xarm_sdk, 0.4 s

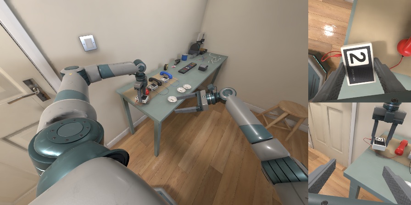R 565 260 918, -42 80 -44, 89 47 0, 110. L 523 548 835, 0 0 -100, 92 39 0, 65. Camera 118 59 1365, 55 49 -68, 67 -75 0
right.set_servo_cartesian([564.7, 259.7, 918.4, -179.8, -64.1, 117.6])
right.set_gripper_position(732)
left.set_servo_cartesian([523.5, 547.9, 835.5, -179.8, -0.1, 113.1])
left.set_gripper_position(431)

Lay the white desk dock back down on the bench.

right.set_servo_cartesian([565.0, 259.9, 918.2, -180.1, -64.2, 117.9])
left.set_servo_cartesian([523.6, 548.1, 834.0, -179.9, 0.0, 113.3])
left.set_gripper_position(362)
